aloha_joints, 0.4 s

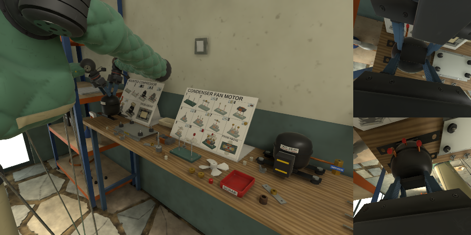R joints 69 -4 -79 70 -93 96 86, 709 313 202, -36 8 -93, -23 -97 0, 60. L joints 20 55 -29 127 -136 82 33, 674 321 202, 47 -11 -88, -23 -97 0, 60. Torso joints 822. Base. Camera -228 -720 459, 83 47 -31, 49 -87 0
[0.348, 0.954, -0.498, 2.217, -2.377, 1.429, 0.583, 0.54, 1.206, -0.062, -1.374, 1.228, -1.617, 1.670, 1.496, 0.54, 0.822, 0.000, 0.000, 0.000]

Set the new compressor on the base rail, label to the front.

[0.348, 0.956, -0.494, 2.228, -2.380, 1.429, 0.588, 0.45, 1.209, -0.060, -1.368, 1.232, -1.608, 1.677, 1.498, 0.45, 0.823, 0.000, 0.000, 0.000]
